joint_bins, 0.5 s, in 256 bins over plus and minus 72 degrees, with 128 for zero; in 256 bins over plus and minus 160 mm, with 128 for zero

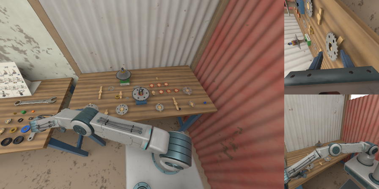R joints -66 80 20 39 -63 100 -136, 397 540 52, 55 -60 -58, -39 44 -81, 50. Torso joints 565. Base. Head -7 52. Camera -2 142 729, 61 -7 -79, -12 -99 0

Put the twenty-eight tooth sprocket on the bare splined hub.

128 131 127 124 128 128 127 116 128 128 128 128 128 128
